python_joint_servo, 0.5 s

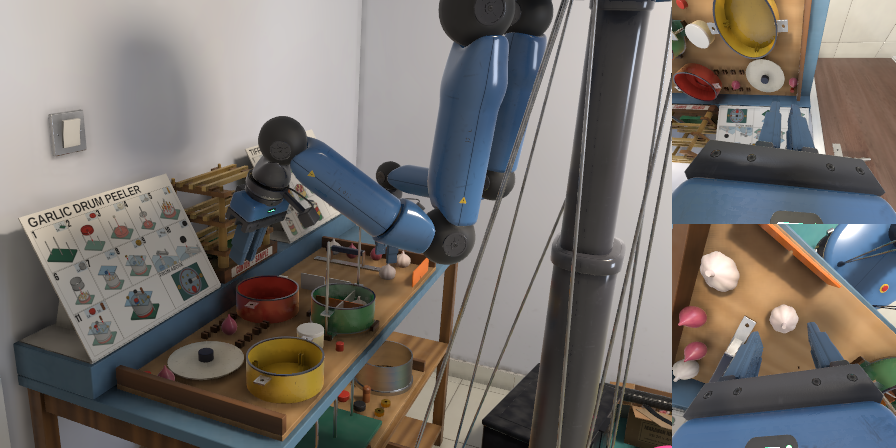R joints 22 0 88 0 -88 -67, 407 -345 864, 0 0 -100, -71 70 0, 64. L joints 35 -3 130 18 -110 -38, 409 367 1095, 39 -8 -92, 20 98 0, 14. Torso joints 831. Base. Camera -168 1253 1480, 40 -87 -30, -91 -42 3
right.servo_j([0.378, -0.005, 1.533, 0.000, -1.528, -1.169])
right.gripper.move(0.064)
left.servo_j([0.607, -0.049, 2.269, 0.307, -1.913, -0.663])
left.gripper.move(0.014)
torso.move(0.831)
base.move(0.000, 0.000, 0.000)

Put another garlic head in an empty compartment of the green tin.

right.servo_j([0.376, 0.026, 1.365, 0.005, -1.399, -1.162])
left.servo_j([0.608, -0.049, 2.270, 0.308, -1.913, -0.663])
